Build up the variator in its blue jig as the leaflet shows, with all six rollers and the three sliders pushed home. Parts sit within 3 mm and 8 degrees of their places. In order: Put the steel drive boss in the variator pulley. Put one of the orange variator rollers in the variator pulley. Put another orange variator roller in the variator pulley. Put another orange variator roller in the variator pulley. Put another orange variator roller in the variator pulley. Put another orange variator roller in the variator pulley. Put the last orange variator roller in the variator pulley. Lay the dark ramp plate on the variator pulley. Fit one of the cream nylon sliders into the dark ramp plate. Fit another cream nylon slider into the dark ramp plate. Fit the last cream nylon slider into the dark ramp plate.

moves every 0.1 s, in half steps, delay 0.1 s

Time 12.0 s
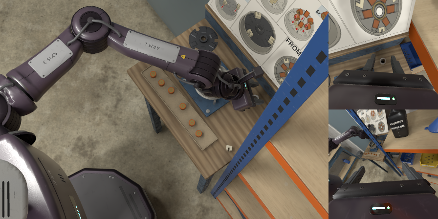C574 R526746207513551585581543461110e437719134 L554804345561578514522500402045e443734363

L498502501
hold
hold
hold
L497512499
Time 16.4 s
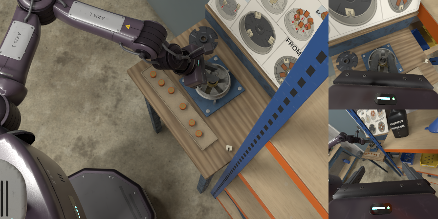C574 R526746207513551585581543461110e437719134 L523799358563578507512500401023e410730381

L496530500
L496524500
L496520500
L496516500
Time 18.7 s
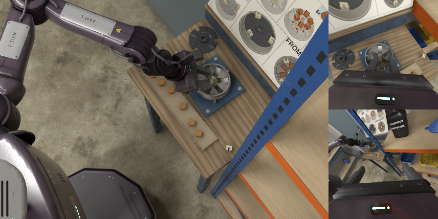C574 R526746207513551585581543461110e437719134 L516800354567574504507500400030e403732382

L436528453500512484500
L442528461500512487500
L453524469499510489500
L472522481499506494500
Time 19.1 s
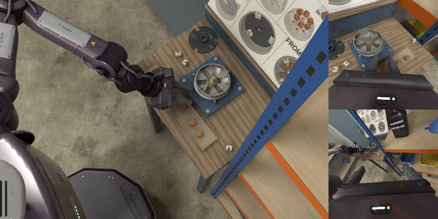C574 R526746207514551585581543461110e437719134 L502807343575567498498500400030e388735383

L486522492
L495516498
hold
hold
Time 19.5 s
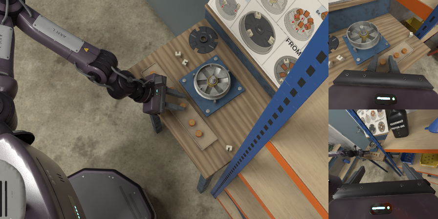C574 R526746207514551585581543461110e437719134 L499811341576565496495500400030e385737382

L497498499502500499500
hold
hold
hold
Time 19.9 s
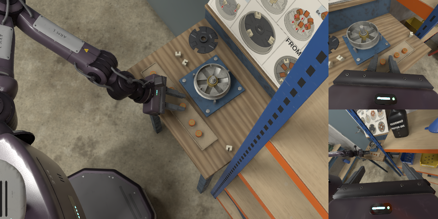C574 R526746207514551585581543461110e437719134 L499811341576564497495500400030e385737382

hold
hold
L499500498
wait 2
L498498501
hold
L498500501
L498514501
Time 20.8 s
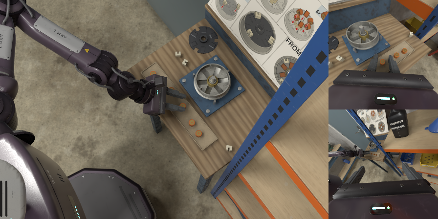C574 R526746207513551585581543461110e437719134 L499812340576564497495500400030e386737382

L497526499
L497524499
L498518501
L497516499
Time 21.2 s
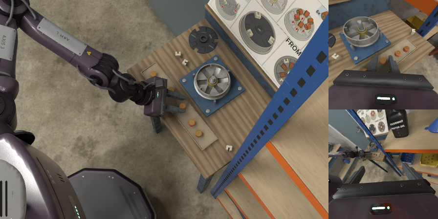C574 R526746207514551585581543461110e437719134 L499816340576564496495500400030e387739382

L497512499499500498479
L496508502
L496504502
hold
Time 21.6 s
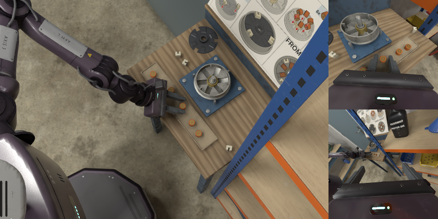C574 R526746207513551585581543461110e437719134 L499819340577564496495500400030e388740382

hold
hold
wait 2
L498482501496502502500
L498464501494502506500
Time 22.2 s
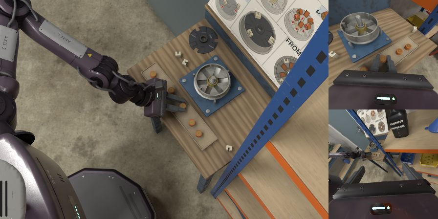C574 R526746207514551585581543461110e437719134 L499819340577564496495500400019e388740382

L497462504489502508500
L497470506481498511500
L496484505456476515500
L496496502429450520500
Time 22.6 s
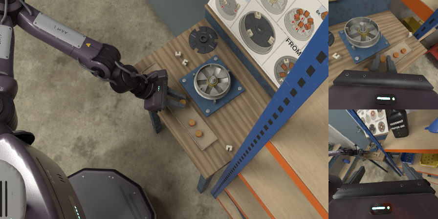C574 R526746207514551585581543461110e437719134 L499812341572568488498486401019e385737382

L496500500419440526500e509496500
L496500500419436531500
L496498500422434533500
L495500498423434535500
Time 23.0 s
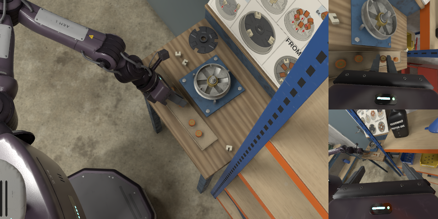C574 R526746207514551585581543461110e437719134 L498812341566572478546438436019e386736382

L496500500425434539500
L496500500427432542500
L496500500431432545500
L496500500432432546500
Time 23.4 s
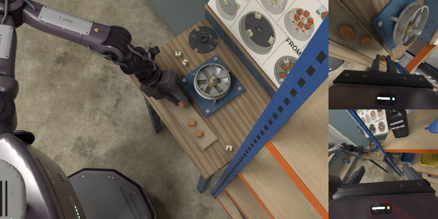C574 R526746207514551585581543461110e437719134 L498812341558575467581441508019e388737382

L495498498436430549500e516502500
L495500498442436548500
L496512500460460535500
L495526498478488521500
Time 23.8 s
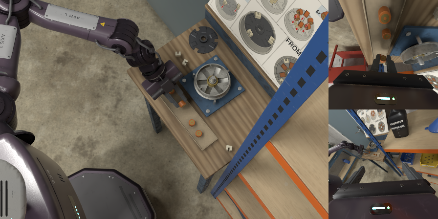C574 R526746207514551585581543461110e437719134 L497812341549576458575487565019e391738382

L496526497488500511500
L497522499494500506500
L496520500497500504500
L496518500498500501510
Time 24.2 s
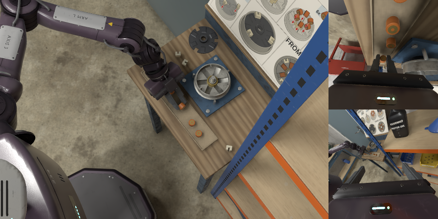C574 R526746207514551585581543461110e437719134 L497818341543576452574500567019e395741382

L497510499500500500507
hold
hold
L498496501502500499500
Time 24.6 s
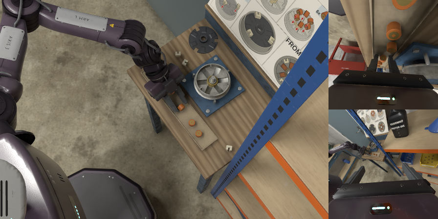C574 R526746207514551585581543461110e437719134 L496820341543577452574500567029e396742382

L498486501504498500500
L499474498509496500500
L500476496514492501500
L499482494519490501500
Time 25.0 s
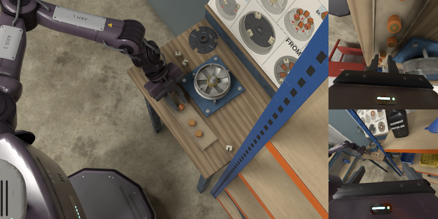C574 R526746207513551585581543461110e437719134 L497817340544579457573497569026e395741382

L502486495519490501500
L501490497521496500500
L499496498534526491500
L499498498549558480500e516488500
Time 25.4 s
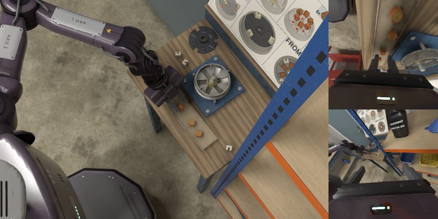C574 R526746207514551585581543461110e437719134 L497814339545585472571485568026e396739382

L499500498555570479500
L497500499554572482500
L498500501553574485500
L498500501554574486500e522482499
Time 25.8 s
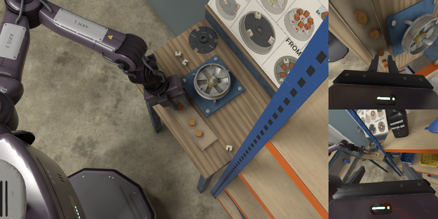C574 R526746207513551585581543461110e437719134 L497814339546587483589456511026e399737382

L498498501555574488500
L498498501555576493500
L497500499554576495500
L497500499554568498500
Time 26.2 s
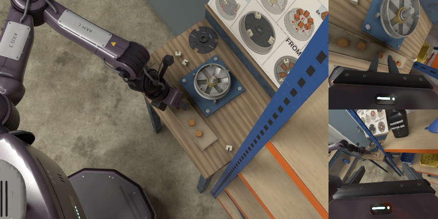C574 R526746207514551585581543461110e437719134 L497815339545589494572460443026e404733382

L498498501544536501500
L498494501533502502500
L496492502529486503500e568486479
L498490501529484503500e577488474
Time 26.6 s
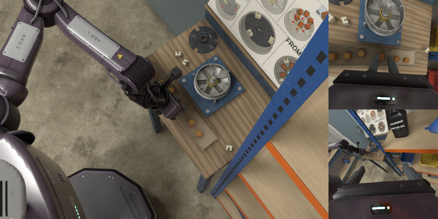C574 R526746207514551585581543461110e437719134 L497814339544589513558483421026e413732380

L498492501526488502500e570492473
L498494501519490501500e558486473
L497494504513492500500
L496496502509494500500e534484484
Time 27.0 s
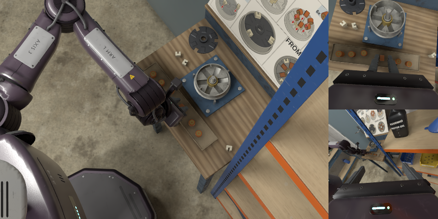C574 R526746207513551585581543461110e437719134 L498813339541586532565497424026e427728375

L496498502
hold
hold
hold
hold
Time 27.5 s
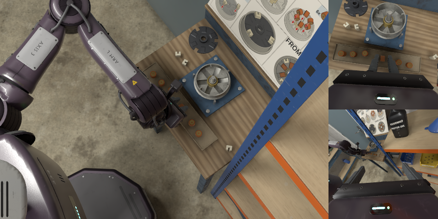C574 R526746207514551585581543461110e437720134 L498812340540585535566500425026e431726372

hold
hold
L496500500
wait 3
L497512499e510494497
L496522500500502500500e511488494
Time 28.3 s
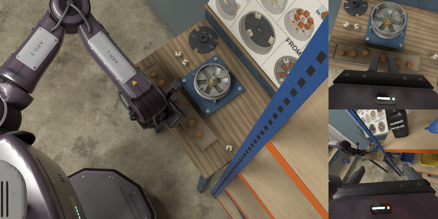C574 R526746207513551585581543461110e437720134 L497812340540585535566500425026e431726372

L496522500e507494496
L496518500
L498514501
L498514501500500500481
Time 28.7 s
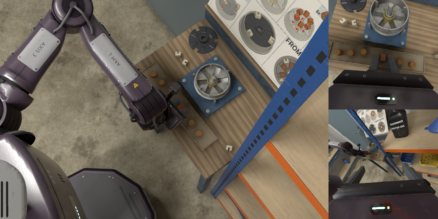C574 R526746207513551585581543461110e437719134 L497817339540585535566500425026e432725372

L498508501
hold
L497500499
hold
